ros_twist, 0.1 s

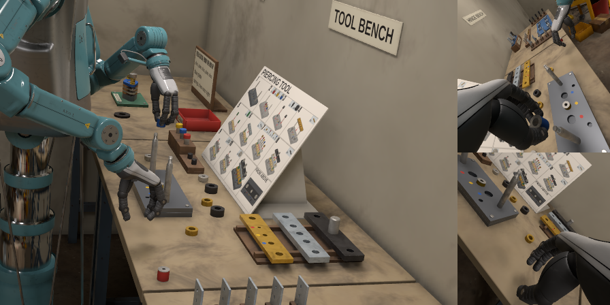R 303 -351 894, 0 0 -100, 91 41 0, 36, tips 15 21 124, 24 73 125, 7 72 125. L 336 38 1005, 0 0 -100, -59 81 0, 16, tips 15 -30 124, 24 -61 125, 6 -62 125. Base. Camera 325 -1788 1520, 10 95 -31, 99 -7 12

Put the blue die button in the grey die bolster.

right_twist: {linear: {x: 0.051, y: -0.151, z: -0.018}, angular: {x: 0.04, y: -0.03, z: 0.07}}
right_gripper: {position: 0.037}
right_thumb: {thumb_x: 0.000, thumb_y: 0.000, thumb_z: 0.000}
right_index: {index_x: 0.000, index_y: 0.000, index_z: 0.000}
right_middle: {middle_x: 0.000, middle_y: 0.000, middle_z: 0.000}
left_twist: {linear: {x: 0.050, y: -0.070, z: -0.019}, angular: {x: 0.00, y: -0.03, z: 0.08}}
left_gripper: {position: 0.001}
left_thumb: {thumb_x: 0.000, thumb_y: 0.000, thumb_z: 0.000}
left_index: {index_x: 0.000, index_y: 0.000, index_z: 0.000}
left_middle: {middle_x: 0.000, middle_y: 0.000, middle_z: 0.000}
cmd_vel: {linear: {x: 0.000, y: 0.000}, angular: {z: 0.00}}
